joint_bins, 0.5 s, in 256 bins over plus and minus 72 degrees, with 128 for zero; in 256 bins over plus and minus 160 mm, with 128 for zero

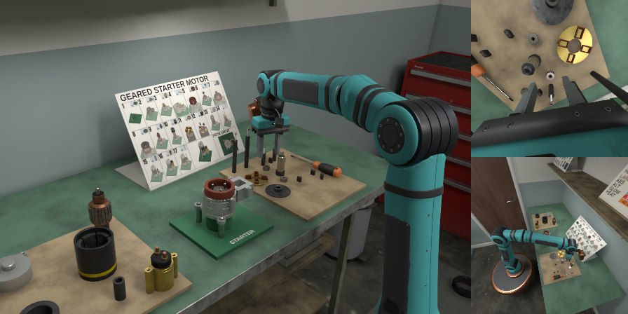R joints 30 7 94 0 79 -1, 643 -333 76, 0 0 -100, 49 87 0, 50. Base. Camera 8 739 654, 52 -73 -44, -80 -59 4

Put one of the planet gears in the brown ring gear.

128 128 129 128 126 129 116 128 128 128
